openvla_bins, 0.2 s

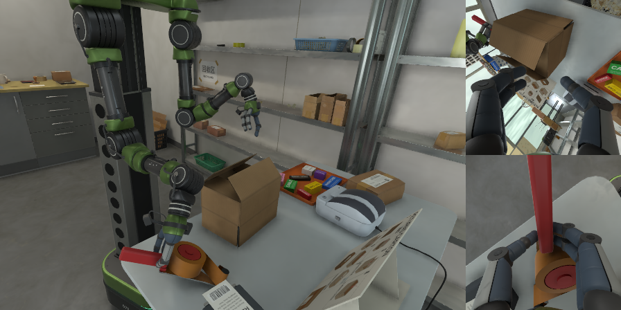R -205 292 732, -41 87 27, -23 -38 89, 15, tips 0 -14 144, 12 18 146, -12 18 146. L 87 -111 1170, -3 93 -36, 59 30 75, 54, tips 0 36 145, 12 -35 146, -12 -35 147. Base. Camera 666, 4 -92 -39

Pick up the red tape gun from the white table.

144 111 125 121 118 155 1 128 128 128 128 128 128 128 128 128 128 128 128 128 128 128 110 128 128 128 128 128 128 128 128 128 128 128 128
